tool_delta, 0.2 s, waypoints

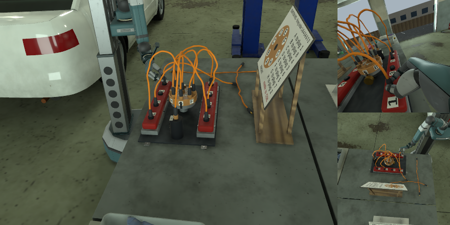R -84 718 1421, 72 56 -41, -51 3 -86, 3, tips 17 34 123, 17 58 125, 6 45 63. Base. Camera 1660, -4 55 84, 100 7 0

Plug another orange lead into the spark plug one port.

R493498505501498501497t502525490i504473487m500500500 B500500500
